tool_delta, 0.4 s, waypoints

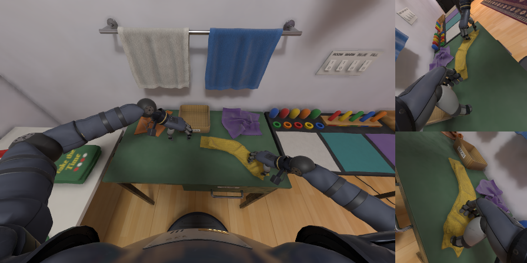R 296 634 267, 0 100 0, -55 0 84, 63, tips 15 8 124, 21 86 125, 4 86 125, -13 86 122, -28 89 109. L -88 533 376, 0 100 0, -99 0 -14, 64, tips 15 -7 124, 21 -86 125, 4 -86 126, -13 -86 121, -28 -89 109. Base. Head 0 52. Camera 1456, 0 79 62, 100 0 0

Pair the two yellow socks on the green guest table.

R500501506500500500501t500500500i500500500m500500500r500500500l500500500 L500500500500500500501t500500500i500499500m500500500r500500500l500500500 B500500500 E501500
